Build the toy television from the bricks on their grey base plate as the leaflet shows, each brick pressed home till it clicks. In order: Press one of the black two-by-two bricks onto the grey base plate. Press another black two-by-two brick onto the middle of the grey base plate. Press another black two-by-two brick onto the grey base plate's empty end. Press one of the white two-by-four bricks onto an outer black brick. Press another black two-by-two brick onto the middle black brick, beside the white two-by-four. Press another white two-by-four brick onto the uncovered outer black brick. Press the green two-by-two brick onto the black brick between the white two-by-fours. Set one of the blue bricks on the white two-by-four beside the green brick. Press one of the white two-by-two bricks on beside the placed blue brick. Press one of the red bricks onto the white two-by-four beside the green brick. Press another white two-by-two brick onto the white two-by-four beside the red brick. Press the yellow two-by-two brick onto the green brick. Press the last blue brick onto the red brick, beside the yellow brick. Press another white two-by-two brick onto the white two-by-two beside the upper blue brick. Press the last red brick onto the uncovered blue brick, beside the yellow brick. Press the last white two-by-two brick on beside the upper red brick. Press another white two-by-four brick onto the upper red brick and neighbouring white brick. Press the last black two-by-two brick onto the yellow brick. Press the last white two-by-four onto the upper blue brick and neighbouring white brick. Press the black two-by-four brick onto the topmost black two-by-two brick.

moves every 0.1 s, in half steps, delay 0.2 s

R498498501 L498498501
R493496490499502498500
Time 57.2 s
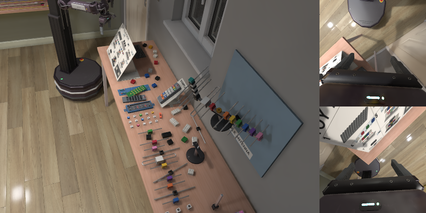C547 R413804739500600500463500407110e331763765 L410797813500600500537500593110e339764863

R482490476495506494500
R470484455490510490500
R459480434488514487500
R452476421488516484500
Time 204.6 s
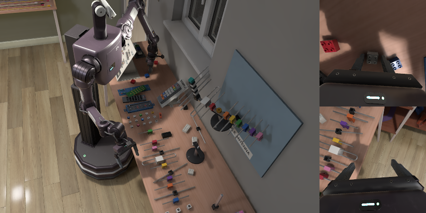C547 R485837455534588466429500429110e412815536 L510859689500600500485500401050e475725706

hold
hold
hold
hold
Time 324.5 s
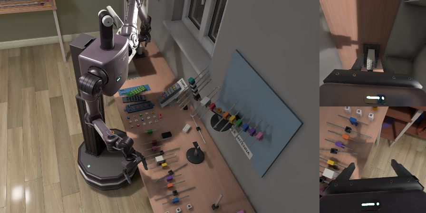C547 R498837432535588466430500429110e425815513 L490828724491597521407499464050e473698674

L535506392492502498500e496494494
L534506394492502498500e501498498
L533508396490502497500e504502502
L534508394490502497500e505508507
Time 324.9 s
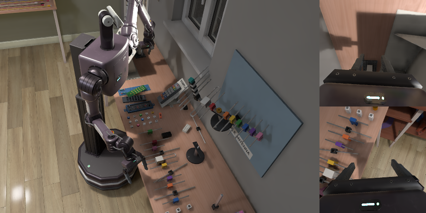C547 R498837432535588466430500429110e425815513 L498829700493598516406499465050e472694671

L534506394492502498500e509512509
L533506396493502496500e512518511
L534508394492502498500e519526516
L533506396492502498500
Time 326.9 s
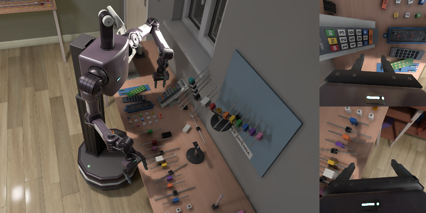C547 R498837432535588466430500429110e425815513 L527832609499600500404500473050e505748677

L512494468e541496474
L514494469501502498500e540498471
L514494469e538498470
L514492469e536496469
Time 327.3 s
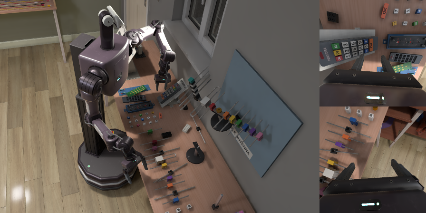C547 R498837432535588466430500429110e425814513 L530831602500600500403500474050e513749672

L522492457501504498500e547490461
L538488434501506498500e565488435
L557490424503506499500e572482418
L572500434509506500500e569476405
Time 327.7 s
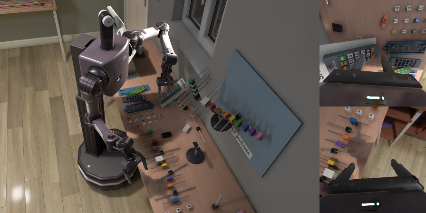C547 R498837432535588466430500429110e425815513 L535830593501600501403501476050e522747665

L579514460517506502500e561472399
L583530491527504505500e552464394
Re503502499 L587540515532502508500e543464385
L590544526533500506500e532474377
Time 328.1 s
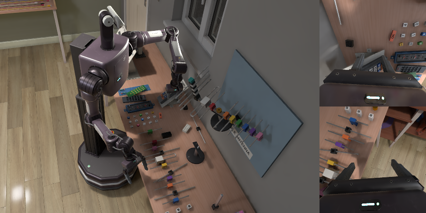C547 R499837431535588466430500429110e425814513 L552832581499599511402501481050e537742645

L586548529533502506500e522488370
L578552529530502507500e512510367
L559552521522502505500e500536390
Re500500496 L529546510e495540439
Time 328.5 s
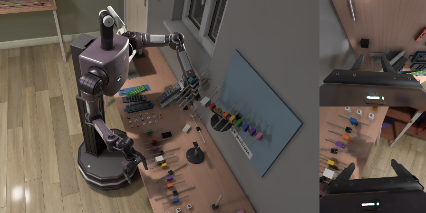C547 R499837432535588466430500429110e425814513 L572842587493593536402500482050e545736618

L504532505501500498500
L497514505
L494506504
L497500501500500500500
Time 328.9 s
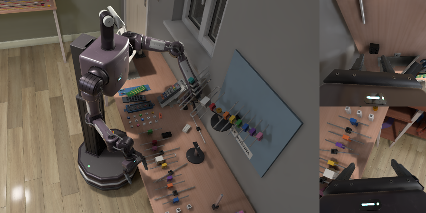C547 R498837431535588466430500429110e425814513 L578851589492590543402500482050e544742603

hold
hold
hold
hold
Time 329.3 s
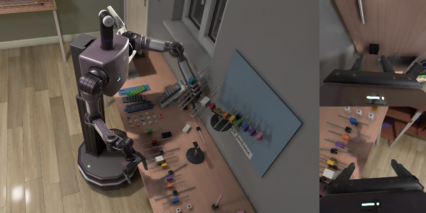C547 R498837431535588466430500429110e425814513 L578851589492590543402500483050e544743603

hold
L498498504
hold
hold
hold
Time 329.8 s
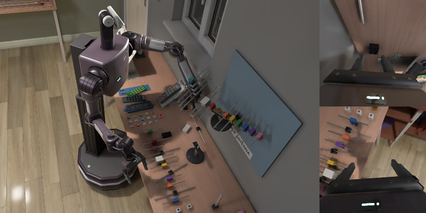C547 R498837431535588466430500429110e425814513 L578851589492590543402500482050e544743603

L497514496500504500500
L497530492500506500500
L498532495500504500500
L498528499
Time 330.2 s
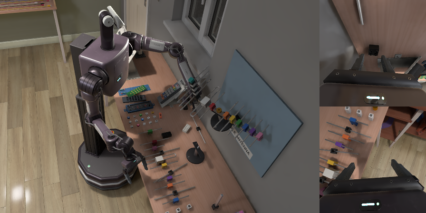C547 R498837432535588466430500429110e425814513 L578853589493590543401500484050e544744602

L499516502
hold
hold
L497498501500500500470
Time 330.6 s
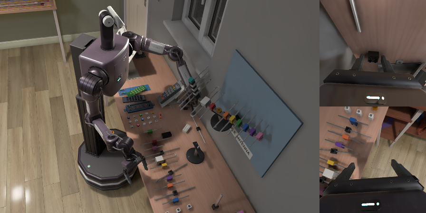C547 R498837431535588466430500429110e425814513 L578859588493590543401500485050e543748599

hold
hold
hold
hold
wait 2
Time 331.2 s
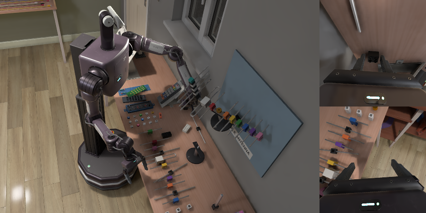C547 R498837431535588466430500429110e425814513 L578859588493590543401500485038e543748599

hold
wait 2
L499478502
L496456500498500499500
L479438494494498499500
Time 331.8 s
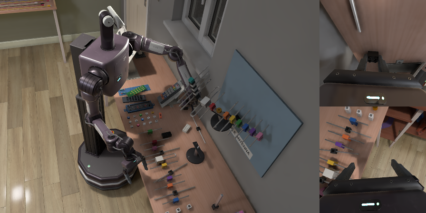C547 R498837431535588466430500429110e425814513 L578858588493590543401500485030e543748599

L458430485487494500500
L434438475477492502500
L414450467470490502500
L406458463465488502500
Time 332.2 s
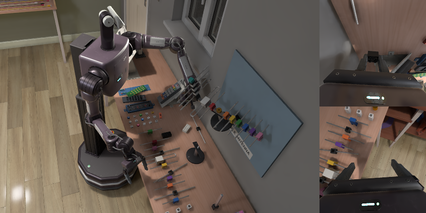C547 R498837431535588466430500429110e425814513 L572844585493593536401499483030e545738609

L408460469465488502500
L414464483464488504500
L419470501466488505500
L425476531479492502500e454498598
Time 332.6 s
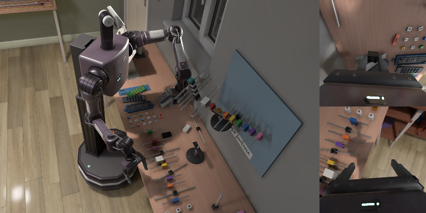C547 R498837432535588466430500429110e425814513 L552835578490599510403493476030e542732631

L431484559
L442492578497500501500
L452498593
L458502600
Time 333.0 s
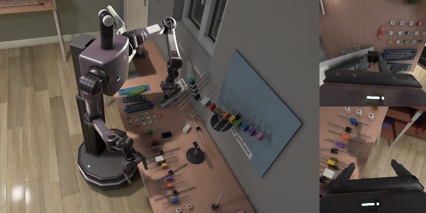C547 R498837432535588466430500429110e425814513 L536831587489599496404488473030e532732653

L460504601
L460502599500500500500
L459502598500498500500
L459502598504496500500e381526547
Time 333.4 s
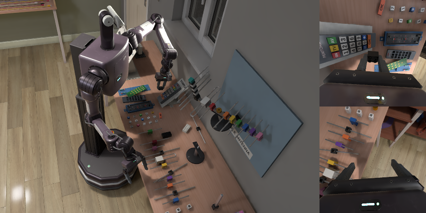C547 R498837432535588466430500429110e425814513 L527831609489599495404488473030e511738674

L461500602511494501500e399500531
L462498604513492502500e411478520
Re501504498 L463496602515492501500e418464512
L465494603515492501500e428450504
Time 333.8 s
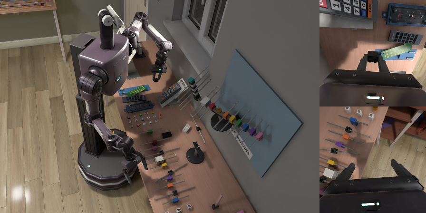C547 R498837432535588466430500429110e425814513 L519832632489599498405489470030e484743685

L465494603513492500500e437442495
L463494602513496500500e442432490
L463494602511500501500e456424484
L465492603511500501500e460432482
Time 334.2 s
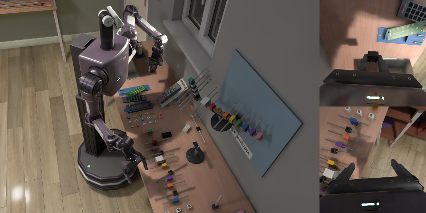C547 R498837432535588466430500429110e425815513 L511831655487599508408491463030e467732686

L466492602511500501500
L466492602511500501500
L466492602509500500500
L465492603509500500500e469482486
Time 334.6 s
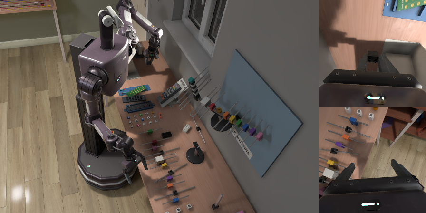C547 R498837432535588466430500429110e425815513 L504829678486598516407493463030e457719682

L463492602511500501500e474488489
L466492602511500501500e484490492
L466492602511500501500e500478491
L464490601511500501500e525462490
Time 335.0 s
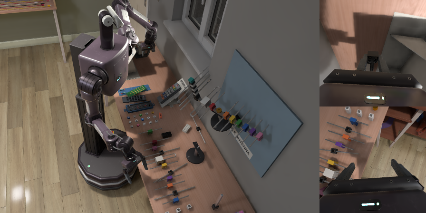C547 R498837432535588466430500429110e425815513 L496828702486596523407495462030e450714679

L464490601511502501500e543454491
L466492602511502501500e553462493
L466492602512500499500e558474496
L466492602511500501500e564484499
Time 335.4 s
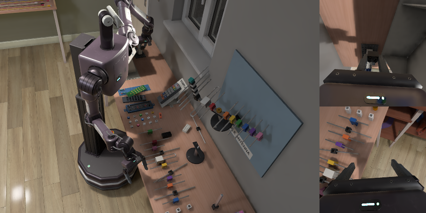C547 R498837432535588466430500429110e425814512 L488826725484594530407497463030e455707677

L467492600511500501500e565498504
L468498594509500500500e563512508
L470506584509500500500e563526510
L481518551e549530509
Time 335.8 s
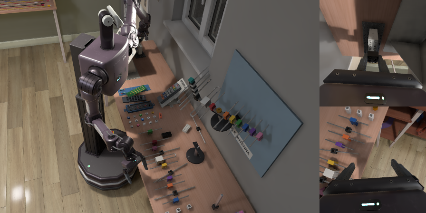C547 R498837432535588466430500429110e425814512 L482825748484591537407499462030e469704677

L491528518e534528508
L496520503e518516505
hold
hold
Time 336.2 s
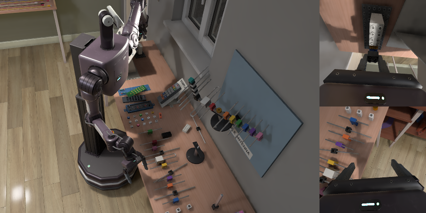C547 R498837432535588466430500429110e425815513 L478830758483590540407500463030e480709680

hold
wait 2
L497498496
L498498495
L497498496
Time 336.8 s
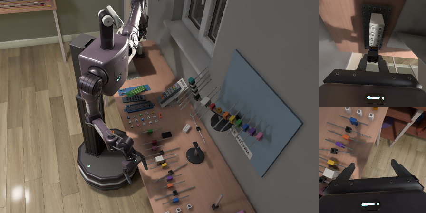C547 R498837432535588466430500429110e425814512 L478830758484590540407500462030e480710680

hold
hold
hold
hold
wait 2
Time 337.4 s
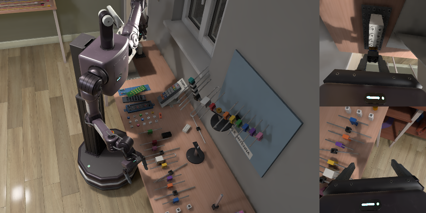C547 R498837432535588466430500429110e425814512 L478830757484590540407500462030e480710680

L496514498
L496526498
L498528495502502501500
L501522494
L501514494500500500500
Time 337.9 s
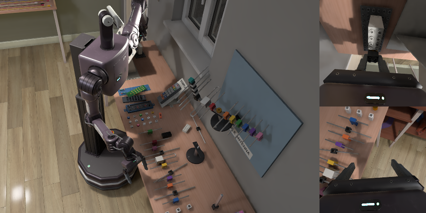C547 R498837432535588466430500429110e425814512 L478834757483590540407500463030e481712681

L499508497
hold
hold
hold
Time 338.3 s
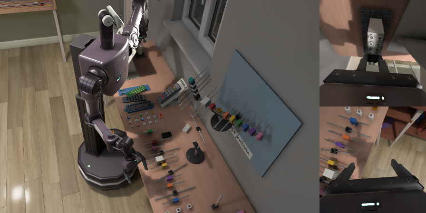C547 R498837432535588466430500429110e425814512 L479837756483590541407499463030e482714681

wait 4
L498506499
L498512499
L496518498
L496522498
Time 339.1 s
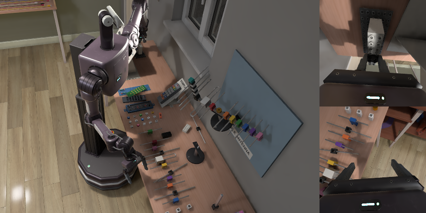C547 R498837432535588466430500429110e425814512 L479837756483590541407499463030e482715681

L497526501
L497528501
hold
hold
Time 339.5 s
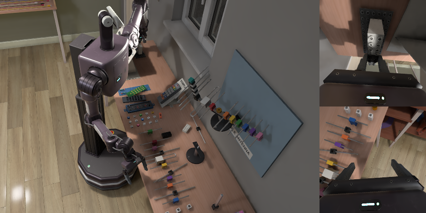C547 R498837431535588467430501429110e425814512 L479837756483590541407500463031e483716681

L497530501
L497534501
L497536501
hold
hold
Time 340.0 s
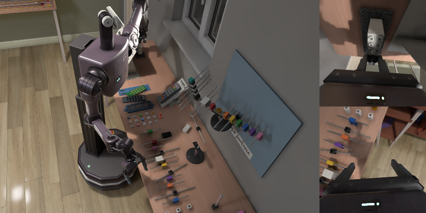C547 R498837431535588467430501429110e425814513 L479837756483589542407500463030e483716682

L498526499
L498516499
L498508499
L496504498
